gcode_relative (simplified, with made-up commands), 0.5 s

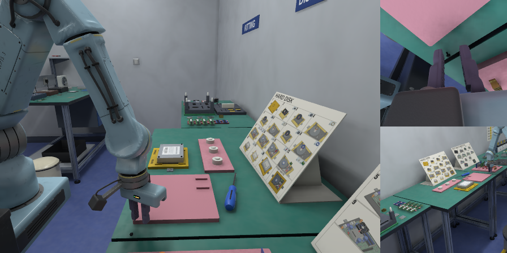R -44 -382 858, 0 -1 -100, -48 -88 1, 21. Base. Camera -508 -496 1219, 96 -3 -29, -3 -100 0

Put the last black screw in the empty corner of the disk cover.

G91 G1 X-26.6 Y14.4 Z-17.8 A0.8 B0.3 C15.3 S14.0
